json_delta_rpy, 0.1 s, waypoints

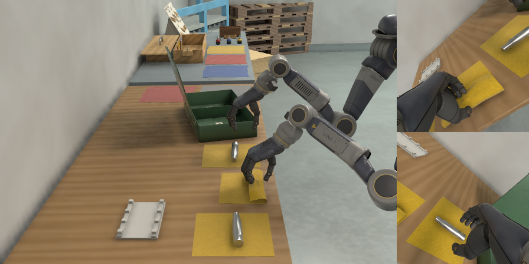R 574 -117 952, 0 0 -100, 100 0 0, 50, tips 15 14 124, 21 79 126, 4 79 125, -12 80 122, -28 81 109. L 537 113 878, 4 0 -100, -100 3 -4, 28, tips 15 -25 124, 20 -69 125, 4 -67 123, -13 -69 122, -28 -71 109. Base. Camera 621 1350 1542, 7 -92 -38, -100 -6 -4

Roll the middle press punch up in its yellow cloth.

{"right": {"position": {"x": 1.0, "y": 0.2, "z": -0.4}, "rotation": {"roll": -0.5, "pitch": -0.2, "yaw": 0.1}, "thumb": {"thumb_x": 0.0, "thumb_y": 0.4, "thumb_z": 0.0}, "index": {"index_x": 0.0, "index_y": 0.1, "index_z": 0.0}, "middle": {"middle_x": 0.1, "middle_y": -0.4, "middle_z": 0.0}, "ring": {"ring_x": 0.0, "ring_y": 0.2, "ring_z": 0.0}, "little": {"little_x": 0.8, "little_y": 0.0, "little_z": -0.2}}, "left": {"position": {"x": -1.9, "y": 0.2, "z": -19.6}, "rotation": {"roll": 0.0, "pitch": 0.6, "yaw": 0.0}, "grip": 0.32, "thumb": {"thumb_x": 0.1, "thumb_y": -0.4, "thumb_z": -0.2}, "index": {"index_x": 0.2, "index_y": -0.1, "index_z": 0.2}, "middle": {"middle_x": -1.2, "middle_y": -3.9, "middle_z": 3.8}, "ring": {"ring_x": 0.0, "ring_y": 0.1, "ring_z": 0.0}, "little": {"little_x": 0.2, "little_y": -0.3, "little_z": -0.1}}, "base": {"forward": 0.4, "left": 0.4, "turn_left": 0.0}}
